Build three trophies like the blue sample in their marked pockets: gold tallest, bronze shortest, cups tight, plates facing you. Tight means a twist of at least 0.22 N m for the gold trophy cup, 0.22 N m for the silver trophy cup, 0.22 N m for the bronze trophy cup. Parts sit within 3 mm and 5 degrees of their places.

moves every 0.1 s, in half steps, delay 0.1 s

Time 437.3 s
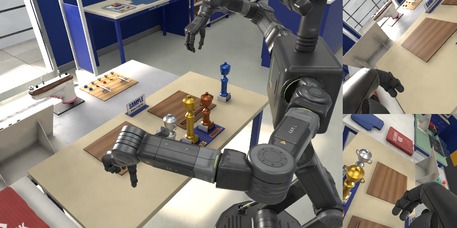C534 R521627570500600499418500442025t515527624i524567626m507567625r490541566l479539559e604607617 L459654403500600499558499418065t515493624i524413626m506413625r490460566l479461560e544610359

done
